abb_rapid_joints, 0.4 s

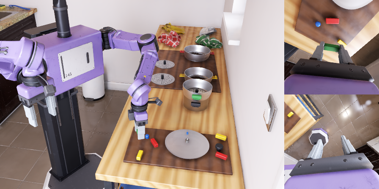R joints 161 51 30 85 85 120 -31, 483 -400 358, -1 0 -100, 8 -100 0, 60. L joints 99 7 73 71 -49 -93 -37, 548 -22 99, 2 -1 -100, 81 -58 2, 47. Torso joints 736. Base. Camera 1181 -736 871, -56 64 -52, 75 66 0
T_ROB_R: MoveAbsJ [160.6,50.6,30.0,85.3,85.5,120.5,-31.2], vmax, fine, tool0;
T_ROB_R: g_MoveTo 60.3;
T_ROB_L: MoveAbsJ [98.9,7.1,73.3,70.7,-49.2,-92.7,-36.9], vmax, fine, tool0;
T_ROB_L: g_MoveTo 47.3;
Set_torso [735.7];
Set_base [0.0,0.0,0.0];

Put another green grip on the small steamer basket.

T_ROB_R: MoveAbsJ [160.7,50.6,30.0,85.3,85.5,120.6,-31.2], vmax, fine, tool0;
T_ROB_L: MoveAbsJ [106.8,27.1,70.7,88.5,-46.4,-94.7,-26.5], vmax, fine, tool0;
T_ROB_L: g_MoveTo 37.3;
